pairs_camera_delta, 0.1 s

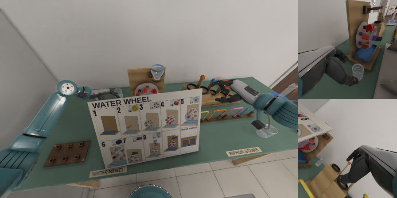R 313 -32 464, -38 6 92, -37 -92 -9, 38, tips 15 10 124, 15 83 125, 7 44 74. L -193 33 558, 50 75 43, -42 65 -63, 66, tips 15 -6 124, 21 -87 125, 4 -87 125. Base. Head -6 46. Camera 1292, 0 -69 -72

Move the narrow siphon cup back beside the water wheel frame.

R: position x=+0 y=+0 z=+0 thumb thumb_x=+0 thumb_y=+0 thumb_z=+0 index index_x=+0 index_y=+0 index_z=+0 middle middle_x=+0 middle_y=+0 middle_z=+0 | L: position x=-30 y=-20 z=-31 rotation rx=-0.1 ry=+0.1 rz=+0.0 grip=+1 thumb thumb_x=+0 thumb_y=+0 thumb_z=+0 index index_x=+0 index_y=+0 index_z=+0 middle middle_x=+0 middle_y=+0 middle_z=+0 | base forward=+0 left=+0 turn_left=+0.0
